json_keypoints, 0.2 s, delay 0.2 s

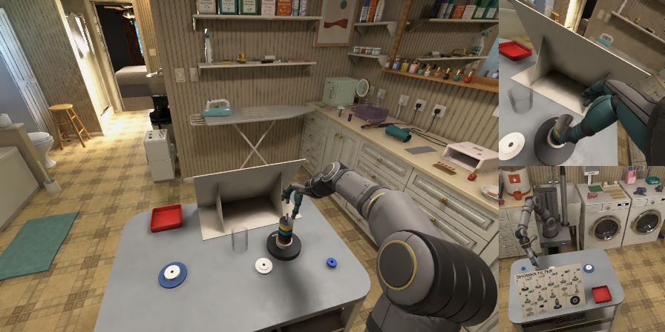R 539 -106 1053, 0 34 -94, 100 -1 0, 66, tips 12 -4 105, 16 83 105, 3 67 102. Base. Camera 27 139 1537, 84 -19 -51, -22 -98 0
{"arm": {"points": [539.6, -147.4, 1165.9, 496.4, -106.1, 1053.3, 582.6, -106.7, 1052.9], "thumb": [12.3, -3.6, 104.6], "index": [16.3, 83.4, 105.1], "middle": [3.4, 67.0, 102.2]}, "base": [0.0, 0.0, 0.000]}

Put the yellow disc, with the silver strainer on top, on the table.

{"arm": {"points": [539.6, -147.4, 1165.8, 499.5, -106.0, 1053.3, 579.4, -106.8, 1052.9], "thumb": [13.3, -10.6, 103.6], "index": [13.2, 89.4, 104.1], "middle": [5.4, 37.0, 63.2]}}
